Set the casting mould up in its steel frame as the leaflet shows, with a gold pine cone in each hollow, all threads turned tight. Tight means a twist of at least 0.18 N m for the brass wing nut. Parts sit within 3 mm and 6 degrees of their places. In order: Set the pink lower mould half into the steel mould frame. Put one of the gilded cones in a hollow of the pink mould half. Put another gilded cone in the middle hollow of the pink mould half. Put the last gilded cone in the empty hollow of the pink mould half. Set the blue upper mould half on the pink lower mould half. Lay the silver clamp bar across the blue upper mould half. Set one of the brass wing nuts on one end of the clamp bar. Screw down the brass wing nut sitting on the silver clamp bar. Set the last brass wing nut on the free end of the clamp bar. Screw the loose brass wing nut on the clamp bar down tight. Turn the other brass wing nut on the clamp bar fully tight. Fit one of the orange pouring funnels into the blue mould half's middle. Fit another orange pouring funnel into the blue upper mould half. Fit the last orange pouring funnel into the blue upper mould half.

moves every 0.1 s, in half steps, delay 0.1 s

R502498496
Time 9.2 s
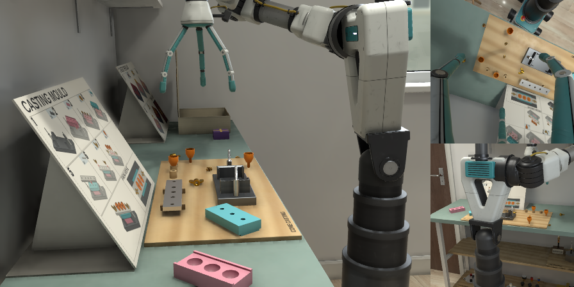C513 R491528526500600500494500400175t500404700i583548700m417548700e519470611

B498503500
B492510500
B484521500
B476532500
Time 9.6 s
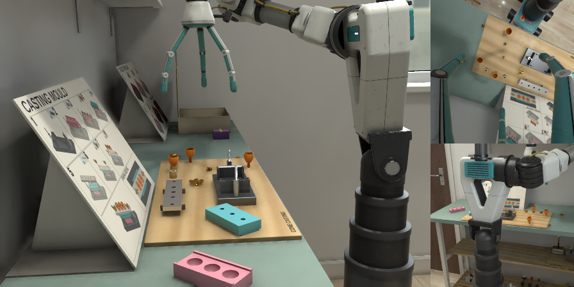C513 R494529523500600499494499400175t500404700i583548700m417548700e522470607

B469541500
B464547501
B461550501
B460551500
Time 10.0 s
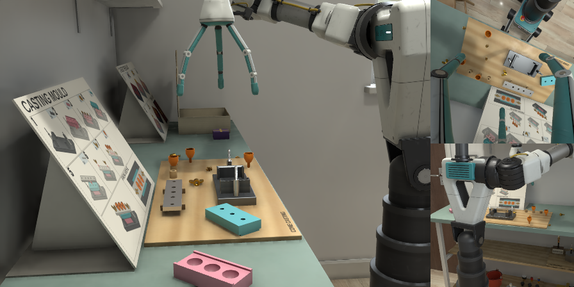C513 R507528501500600500494500400175t500404700i583548700m417548700e534470586

R502498505 B460550500
B463547500
B468541501
B474534500
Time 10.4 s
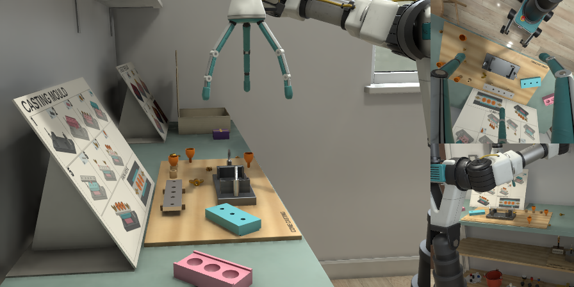C513 R521528481500600500494500400175t500404700i583548700m417548700e549470567

R500500504 B481525500
B489514500
hold
hold
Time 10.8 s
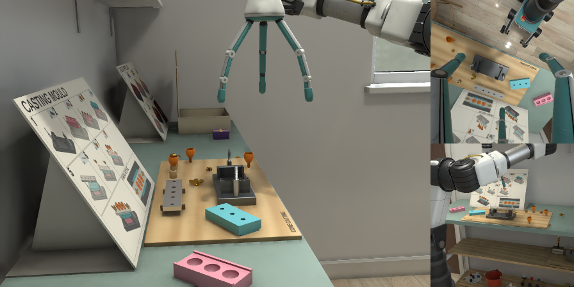C513 R526528473500600500494500400175t500404700i583548700m417548700e554471560

hold
hold
hold
hold
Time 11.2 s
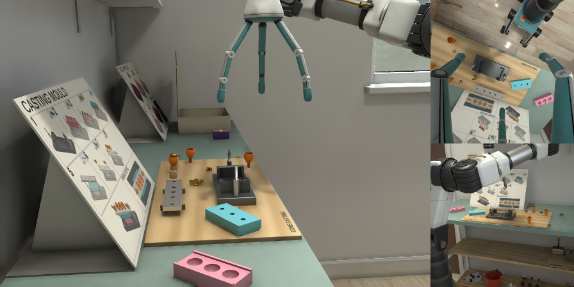C513 R526528475500600500494500400175t500404700i583548700m417548700e554471560

hold
hold
hold
hold
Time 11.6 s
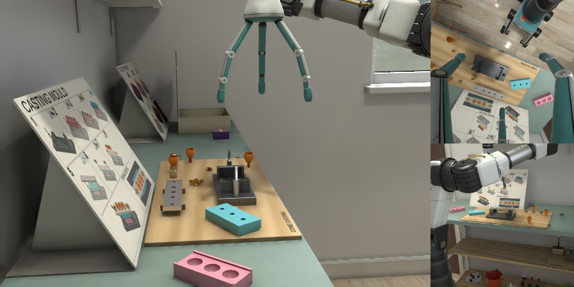C513 R526528474500600500494500400175t500404700i583548700m417548700e554471560

R500504487500502500500t500505500i496498500m504498500
R493510472500504500500t500510500i491495500m509495500
R484524444500510500500t500512500i490494500m510494500
R475536417500514500500t500511500i491495500m509495500
R468550394500518500500t500511500i491495500m509495500
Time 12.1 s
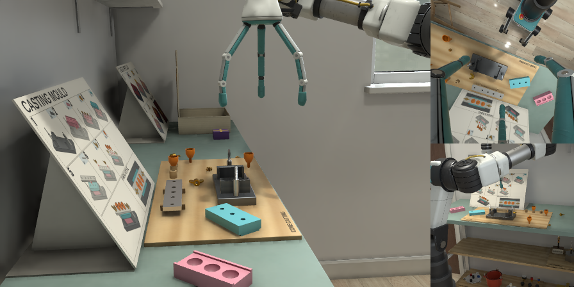C513 R524530470500600500491500400155t500416700i573542700m427542700e552471557

R462558378500522500500t500511500i491495500m509495500e439512400
R460560368499522502500t500511500i491495500m509495500e438518387
R459562366501524503500t500511500i491494500m509494500e442522384
R460564364499524502500t500511500i490494500m510494500e448526380
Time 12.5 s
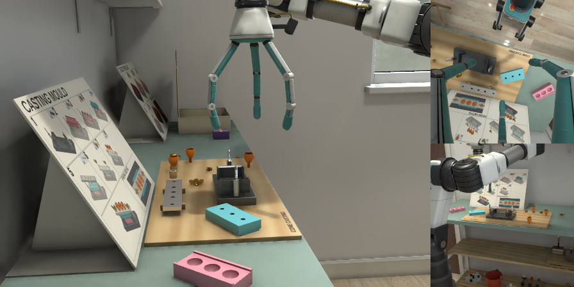C513 R518540449501600500478501402124t500433700i560534700m440534700e539473537

R460564364499524502500t500511500i490494500m510494500
R459564366499524502500t500511500i490495500m510495500
R459562366499524502500t500511500i490494500m510495500
R459564366499524502500t500505500i490494500m510494500
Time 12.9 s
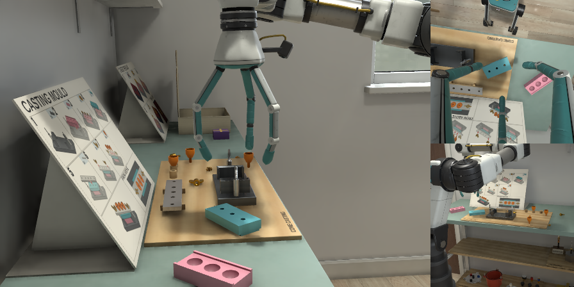C513 R511551428501600501466501406094t500448700i547527700m453527700e532478517

R458562365498524504500t500508499i490494499m510494499e484536366
R460564364498524504500t500502500i499500500m501499500e492538363
R459562366498522504500t500504500i495498500m505497500e500540360
R462560374499522502500t500500501i501501500m499501500e508542362
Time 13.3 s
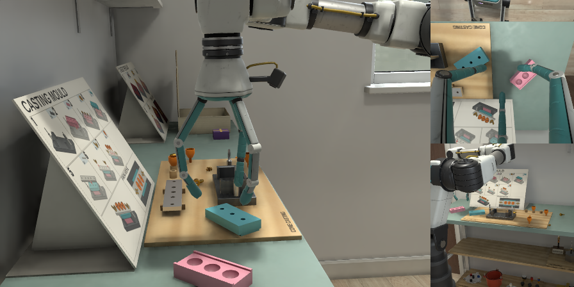C513 R505559410501600501455501411080t500453699i540523699m460523699e530482500

R464554384499520502500
R473540408499516502500
R482528434498512504500t500500499
R491514463
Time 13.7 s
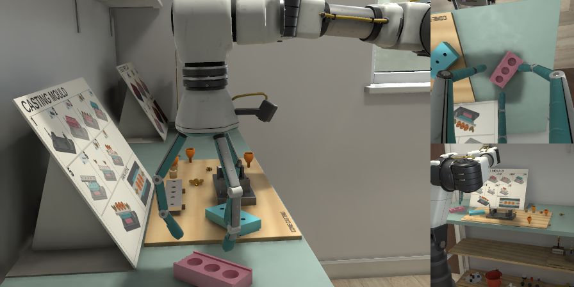C513 R499568392501600501446501416080t500454700i540523699m460523699e533489477

R497508483
R501502494
hold
hold
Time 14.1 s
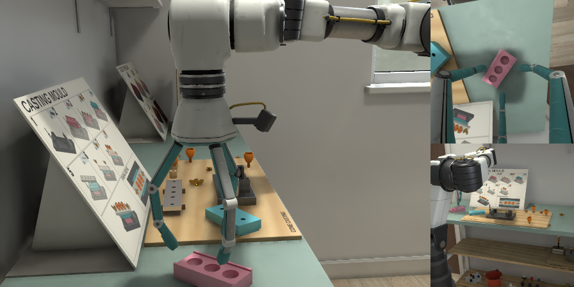C513 R498569389500600500444500417080t500454699i540523699m460523699e533490475

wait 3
R503496499
hold
hold
R502508501500502500500
R502522501500504500500
R502544501500506500500
R502556501500508500500
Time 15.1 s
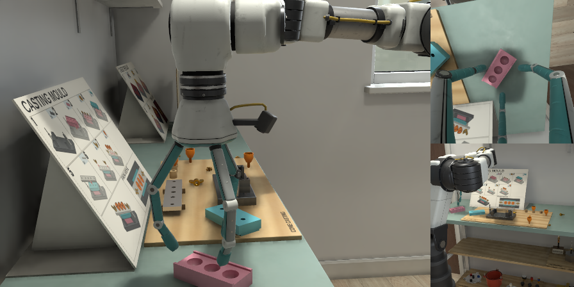C513 R498570389500600500444500417080t500454699i540523699m460523699e533491475

R502554501
R502542501
R502524501
hold
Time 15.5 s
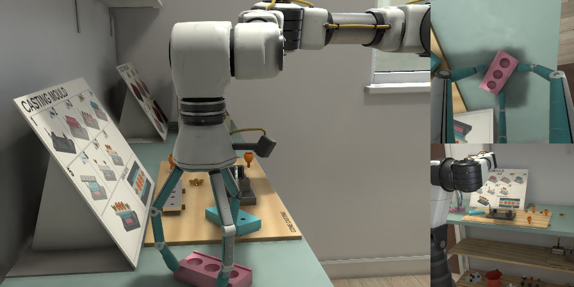C513 R498579390500600500441500419080t500454699i540523699m460523699e533495475

hold
Rt500503500i498498500m502498500
Rt500508500i493496500m507496500
Rt500512500i490494500m510494500
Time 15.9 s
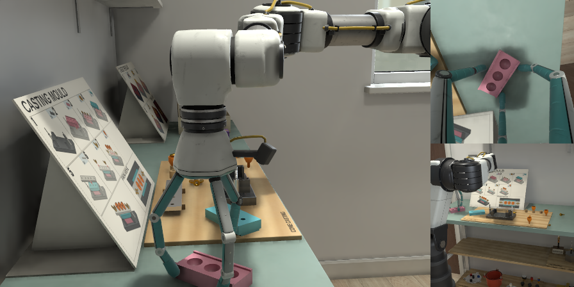C513 R498580390500600500441500419077t500456699i539522699m461522699e533496475

Rt500512500i490494500m510494500
Rt500498500i490494500m499500500
Ri490493500
Ri490492500
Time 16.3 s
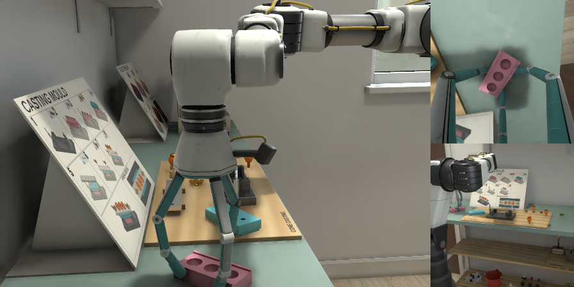C513 R498580390500600500441500419063t500459700i529519700m467520700e533496475

Rt500506499i500498499m505497499
Rt500513498i498496498m511493498
Rt500514498i496495497m512493498
Rt500511499i494493498m507493499
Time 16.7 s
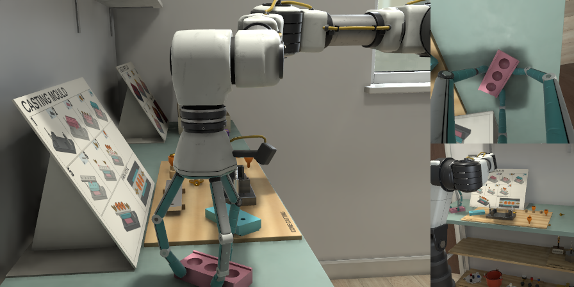C513 R498580390500600500441500419059t500459699i526517700m469519699e533496475

Rt500509499m504493499
Ri495492498m503493499
Rm503492499
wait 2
R502486501
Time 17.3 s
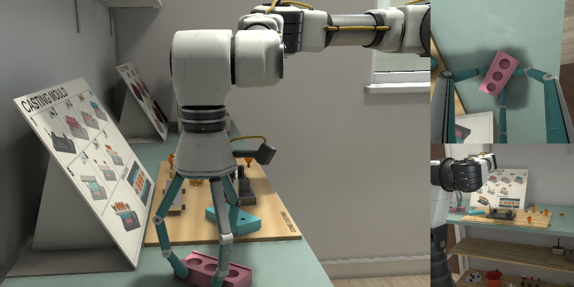C513 R498580390500600500441500419056t500460699i525517699m472518699e533496475

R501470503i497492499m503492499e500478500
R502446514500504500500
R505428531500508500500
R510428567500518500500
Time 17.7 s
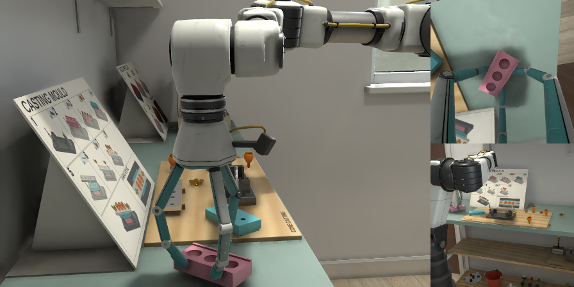C513 R498576391500600500440500420056t500460699i525516699m471517699e533494475

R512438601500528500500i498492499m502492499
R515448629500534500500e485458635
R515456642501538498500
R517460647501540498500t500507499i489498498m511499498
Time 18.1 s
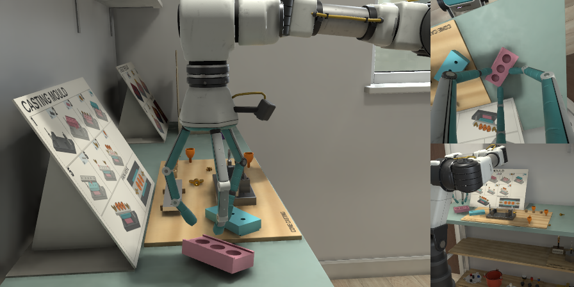C513 R499566406499600500430499429044t500469698i524509698m473510698e530487490

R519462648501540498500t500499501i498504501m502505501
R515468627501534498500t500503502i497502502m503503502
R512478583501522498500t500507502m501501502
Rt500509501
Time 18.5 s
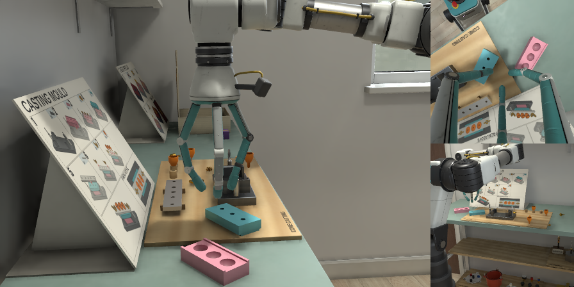C513 R502561429500600499416499446036t500474700i519511700m478513699e532482516

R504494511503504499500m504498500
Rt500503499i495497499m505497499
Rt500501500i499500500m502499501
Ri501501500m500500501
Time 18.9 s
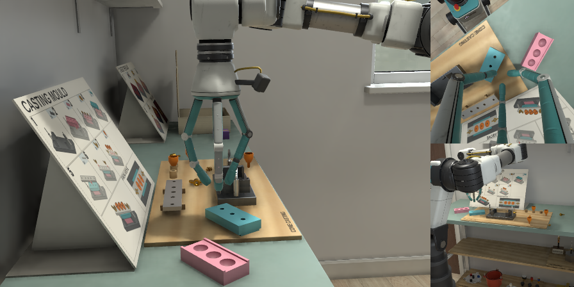C513 R502560431500600500415500447025t500480699i515509699m483510699e532481517

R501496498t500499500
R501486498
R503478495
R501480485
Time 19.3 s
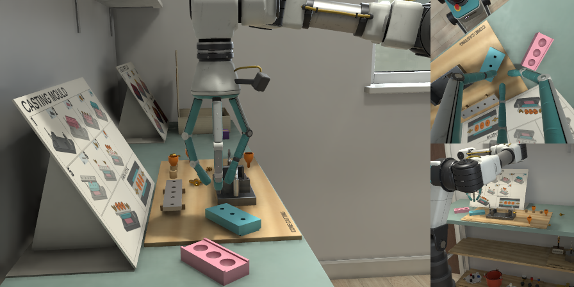C513 R502559431500600500415500447028t500479699i518510700m482511700e532481517

R498492471500498500500
R494510446500494500500
R491526421500492500500t500496500i503502500m497502499
R487538397500488500500t500491500i508505500m492505499
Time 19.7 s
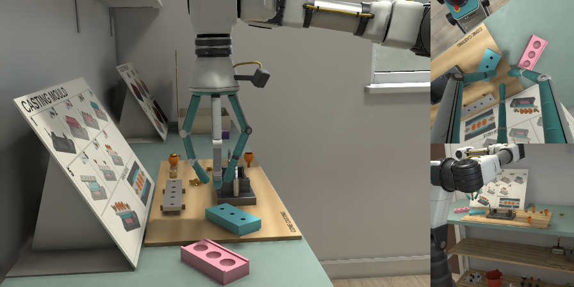C513 R501559424500600500416500445030t500478699i519511700m482511700e531482511

R487546383499488502500t500486500i512507500m488507500e492534386
R487548383499488502500t500484500i514508500m485508500e498530382
R488542395499490502500t500484500i514508500m485508500e503530391
R492530419499492502500
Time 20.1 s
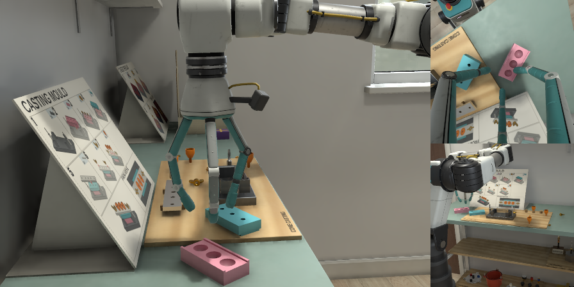C513 R499566407501600500420501440069t500459699i535520700m465520699e530486493

R495520445499494502500
R498510471i502501500
R500504487
hold
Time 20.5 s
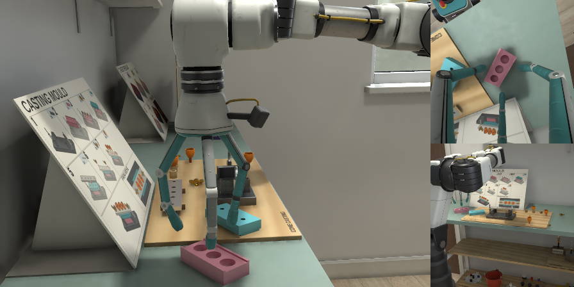C513 R498569400500600500421500438079t500454699i540523700m460523699e531488486

hold
hold
R503510499500498500500
R503524499500496500500
R503544499
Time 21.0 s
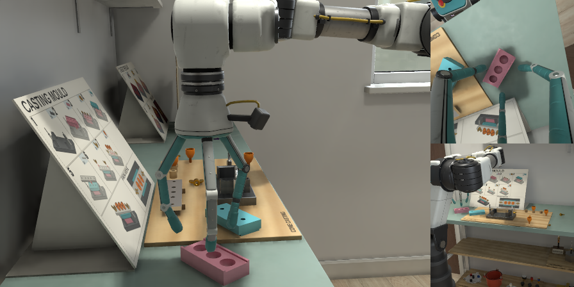C513 R498570400500600500422500438079t500454699i540523700m460523699e531489486

R503556499500494500500
R503554499
R503542499
R503526499
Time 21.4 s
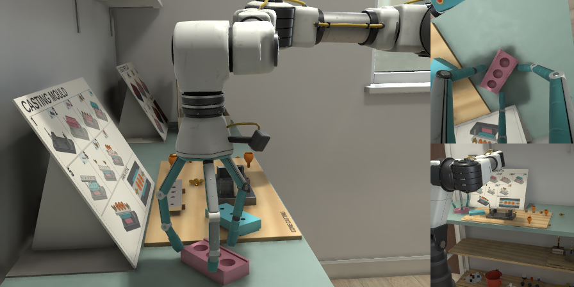C513 R498578400500600500423500436079t500454699i540523700m460523699e530493485

hold
hold
Rt500503500i498498500m502499500
Rt500508500i493496500m507496500
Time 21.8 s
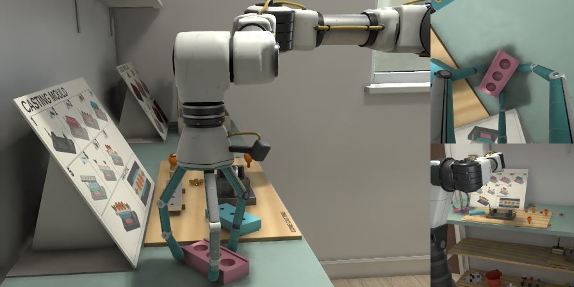C513 R498581400500600500424500435079t500454699i540523700m460523699e530495485

Rt500512500i490494500m510494500
Rt500512500i489494500m510494500
Rt500498500i490493500m499500500
Ri490493500
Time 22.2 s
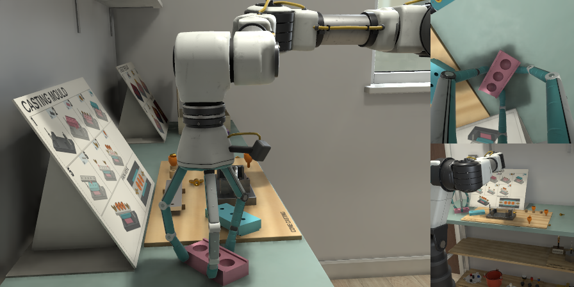C513 R498581400500600500424500435062t500460700i530519700m468520700e530496485

Ri489492499
Rt500505499i499497499m504498500
Rt500511498i497496498m510495499
Rt500514498i495494497m512493498
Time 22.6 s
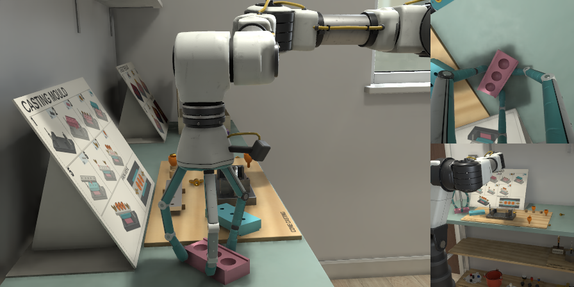C513 R498581400500600500424500435060t500458700i525516700m468519699e530496485

Rt500511498i493493497m508494498
Rt500509499i493492498m504493499
Ri494491498m502493499
hold
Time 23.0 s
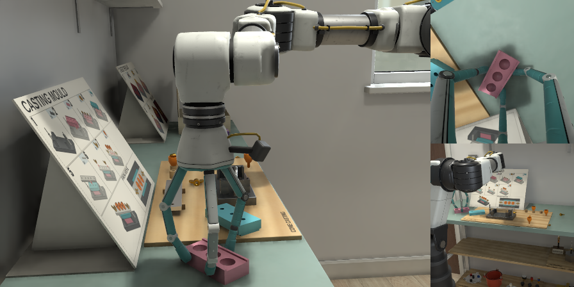C513 R498581400500600500424500435055t500460699i524517699m472518699e530496485

hold
R502486501i496491498
R502472501
R502450510500502500500e500466513
R504434524500504500500e499458530
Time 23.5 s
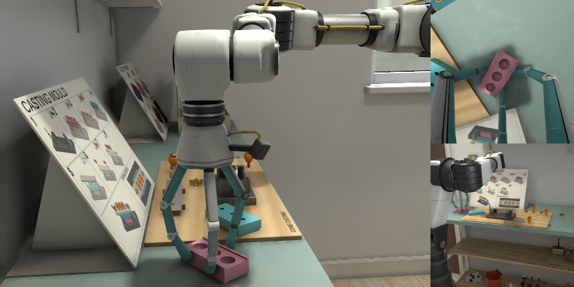C513 R498579400500600500424500435055t500459699i524516699m472517699e530495486

R507430554500512500500e496454560
R513436586500520500500i497491499m502494499e495462590
R514446611500526500500e498466616
R517454628500528500500e504468628
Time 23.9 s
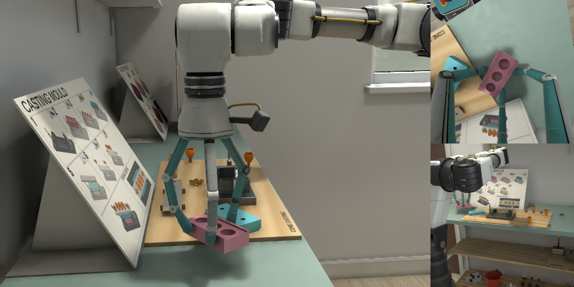C513 R499569409500600500420500441055t500459699i524516699m472517699e530487498

R516458634501530498500e511470631
R518460635501530498500m501493499e517472628
R518460635501530498500e525474629
R518460635501530498500e532476628
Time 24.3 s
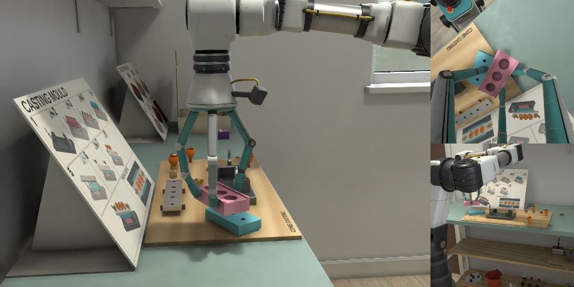C513 R501563427500600499412499452055t500459699i524515699m471516699e531483514

R518460635501530498500e539480624
R518460635501530498500e545482621
R518460635503530499500e551482617
R518460635503530499500e558482616
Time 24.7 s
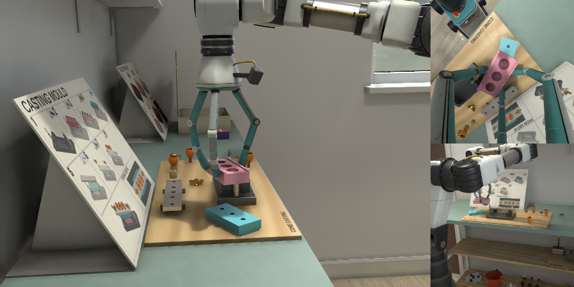C513 R503558448500600499406500467055t500459699i524515699m471516699e537479534

R519462633503530499500e561486609
R517470628501530498500e565494606
R516492611501526498500e557506589
R512518592501522498500e549514574
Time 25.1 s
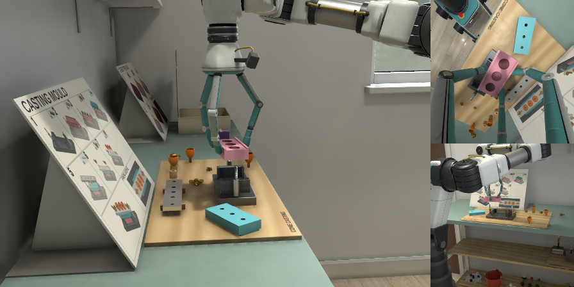C513 R506552472500600499401500485055t500459699i524515699m471516699e549477556

R510552562
R505572536
R505570513
R503556504502502501500
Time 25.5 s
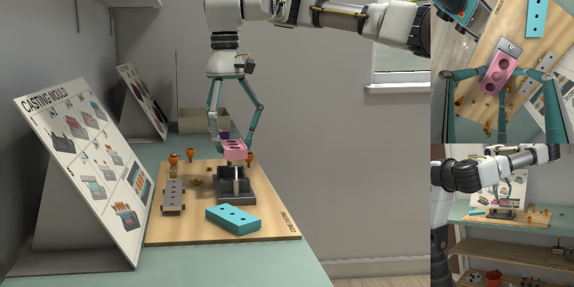C513 R507559482501600499400501492055t500459699i524515699m471516699e552482562

R503532499
hold
hold
hold
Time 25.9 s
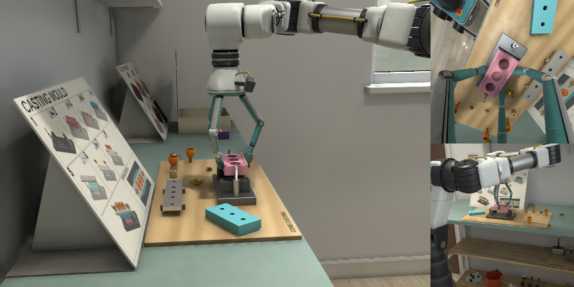C513 R507565482500600500400500493055t500459699i524515699m471516699e552484562

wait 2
R500500496
R498504495
R498508495
R498510495
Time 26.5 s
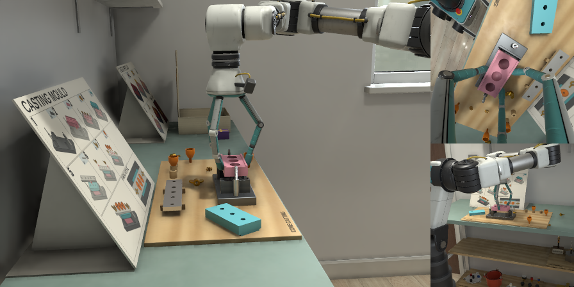C513 R507566482500600500400500493055t500459699i524515699m471516699e551484562

R500512496
R502512496
R504514497
R503512499
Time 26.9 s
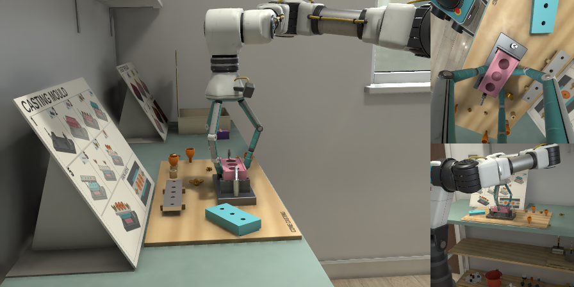C513 R507568482500600500400500493055t500459699i524515699m471516699e551486561

R503512499
R501512498
R502514496
R502514496
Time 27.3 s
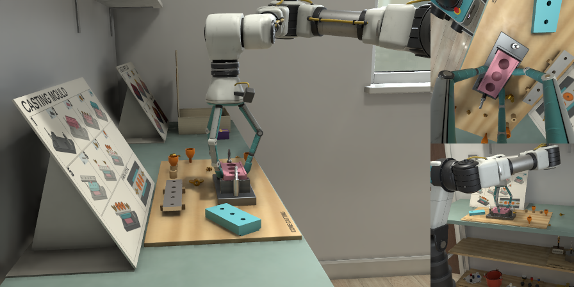C513 R507570482500600500400500493055t500459699i524515699m471516699e551487561

R502514496
R503512499
R503512499
R503512499
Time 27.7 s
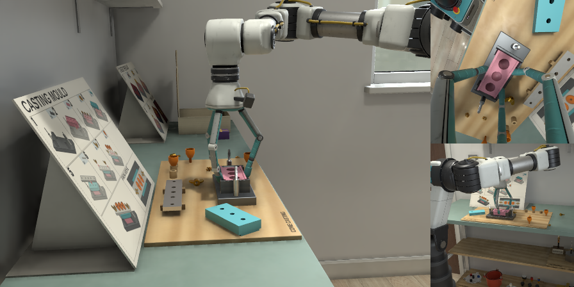C513 R507573482500600500400500493055t500459699i524515699m471516699e551488561

hold
R501496498m500495499
R503494499
hold
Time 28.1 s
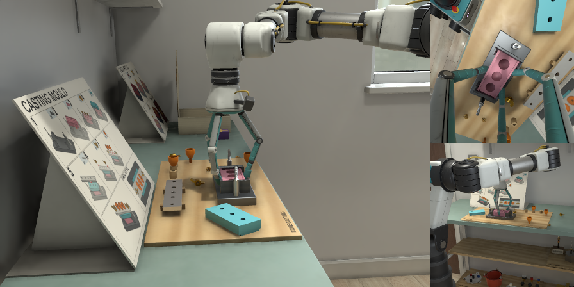C513 R507574482500600500400500493055t500459699i524515699m472516699e550489561

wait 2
R504496497
Rt500509499i498493499m500495500
Rt500504499i499496499m500498500
R501498498t500499500i501500500m499500500
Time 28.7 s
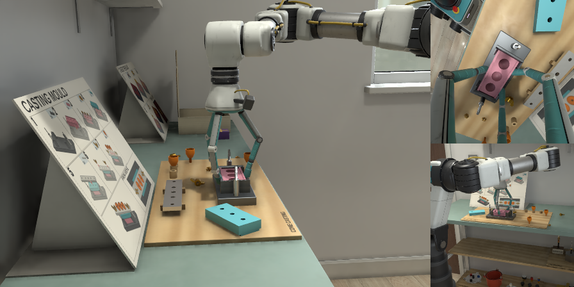C513 R507574482500600500400500493055t500459699i524515699m471516698e551489561

Rt500499500i501500500m499500500
Rt500499500i502501500m498501500
Rt500499500i503501500m497501500
Rt500497500i504501500m496502500
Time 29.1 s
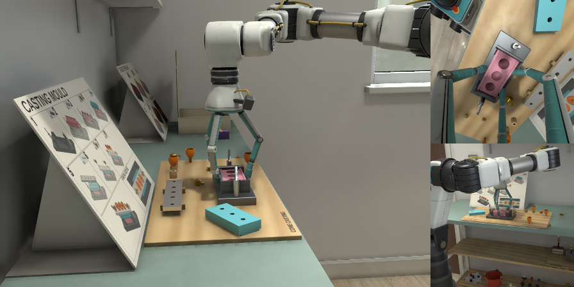C513 R507574482500600500400500493060t500456699i525517699m470517699e550489561

Rt500491500i514506500m488506500
Rt500489500i518508500m484509501
Rt500494500i518508500m485508501
Rt500501500i512505499m495502500
